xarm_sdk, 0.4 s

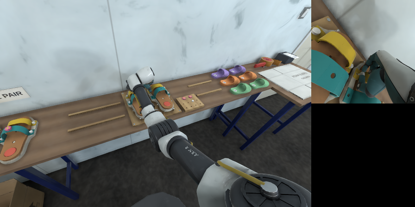R 698 -359 47, -4 -38 -92, 99 -12 0, 3, tips 18 31 106, 19 55 108, 7 43 67, -10 41 60, -22 41 55. Base. Head -30 40. Camera 114 -45 583, 60 -38 -71, -49 -87 5
arm.set_servo_cartesian([698.2, -358.7, 47.3, -180.0, 22.5, 83.4])
arm.set_gripper_position(27)
arm.move_thumb(17.6, 30.9, 106.1)
arm.move_index(18.8, 54.5, 107.6)
arm.move_middle(6.7, 43.5, 67.1)
arm.move_ring(-10.1, 41.2, 59.9)
arm.move_little(-21.9, 40.8, 54.5)
base.move(0.0, 0.0, 0.0)
head.move(-29.7, 40.0)

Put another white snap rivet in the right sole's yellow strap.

arm.set_servo_cartesian([701.5, -361.9, 42.1, -180.0, 22.5, 83.4])
arm.set_gripper_position(11)
arm.move_thumb(17.6, 31.6, 105.5)
arm.move_index(19.4, 51.6, 106.1)
arm.move_middle(6.7, 43.8, 67.0)
arm.move_ring(-9.9, 41.4, 59.4)
arm.move_little(-21.0, 40.7, 54.0)
head.move(-29.5, 40.1)
